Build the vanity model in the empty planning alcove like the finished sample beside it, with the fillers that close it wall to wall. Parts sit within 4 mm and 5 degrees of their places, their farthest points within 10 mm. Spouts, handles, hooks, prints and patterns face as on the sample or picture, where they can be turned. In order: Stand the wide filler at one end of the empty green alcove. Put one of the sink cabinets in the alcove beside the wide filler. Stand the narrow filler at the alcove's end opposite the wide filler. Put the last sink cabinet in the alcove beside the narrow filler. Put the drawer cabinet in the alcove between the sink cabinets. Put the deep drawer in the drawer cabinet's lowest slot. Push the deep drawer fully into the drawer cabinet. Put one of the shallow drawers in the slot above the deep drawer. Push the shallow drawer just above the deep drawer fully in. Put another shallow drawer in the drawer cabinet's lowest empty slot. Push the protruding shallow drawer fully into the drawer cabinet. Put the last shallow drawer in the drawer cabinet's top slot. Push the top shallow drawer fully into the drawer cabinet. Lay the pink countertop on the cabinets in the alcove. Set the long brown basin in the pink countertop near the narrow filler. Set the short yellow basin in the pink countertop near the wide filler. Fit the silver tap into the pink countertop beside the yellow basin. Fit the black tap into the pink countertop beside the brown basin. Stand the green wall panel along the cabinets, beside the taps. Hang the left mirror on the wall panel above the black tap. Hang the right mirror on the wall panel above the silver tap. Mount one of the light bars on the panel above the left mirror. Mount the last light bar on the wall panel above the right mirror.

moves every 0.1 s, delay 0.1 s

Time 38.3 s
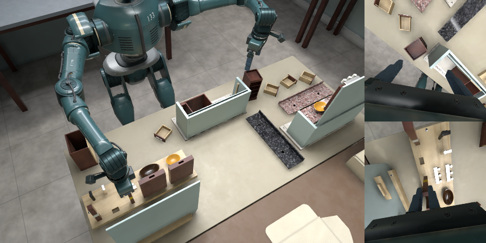C554 R449727337501600500452501588015e404668398 L575701475501600500449501414110e568664549

R500486501
R498482504
R495481508
R487478518
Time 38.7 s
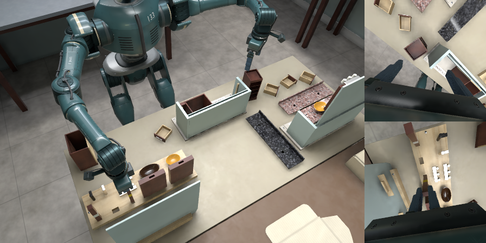C554 R448721338501600499452501587015e403665397 L575701475501600500449501414110e568664549

R480474529
R472475538
R468480543e441487511
R466488543e444491515
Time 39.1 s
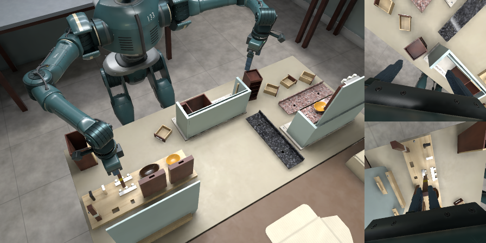C554 R439711351501600499451502587015e383659398 L575701475501600500449501414110e568664549

R467494541e451498516
R474498532e463502514
R483499520e477501510
R492500510
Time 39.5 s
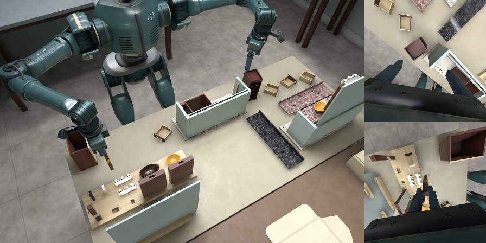C554 R426709366501600499452502587015e362657404 L575701475501600500449501414110e568664549

hold
hold
hold
B500501500
B501504500
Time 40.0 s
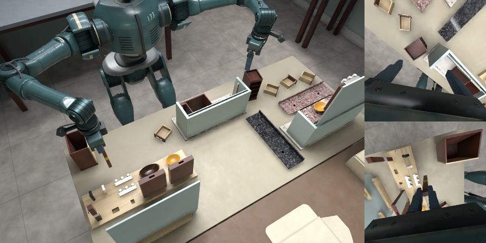C554 R425709368501600499452501587015e360657405 L575701475501600500449501414110e568664549

B501508500
B502512500
B502516500
B502520500
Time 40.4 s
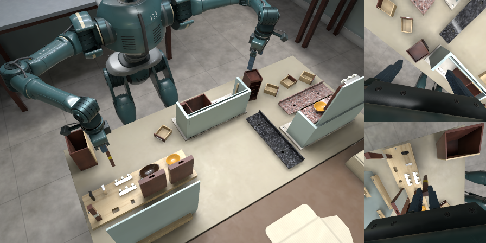C554 R429709369501600499452501587015e363657406 L579701476501600500449501414110e571664550

B503523500
B504527500
B504530500
B504532499
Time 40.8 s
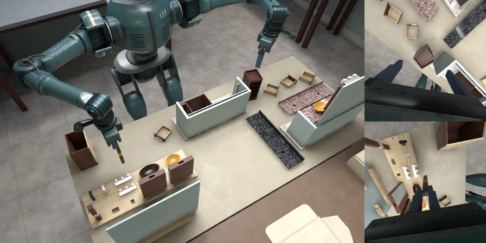C554 R439709373501600499452501587015e372657410 L589701480501600500449501414110e580664554

B504534499
B505535500
B505537500
B505538500
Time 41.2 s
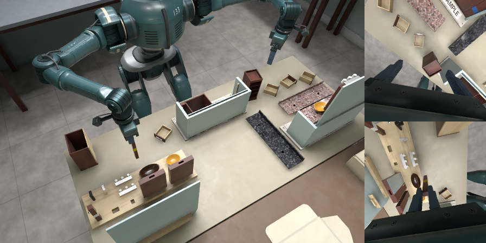C554 R453709378501600499452501588015e385657415 L603701485501600500448501414110e594664559

B505538500
B505538500
B505537500
B504536499
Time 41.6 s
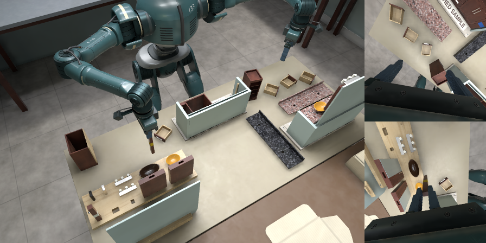C554 R468709384501600499452501588015e401657421 L618701491501600500448501414110e610664565

B504535499
B504533500
B504531500
B504528500
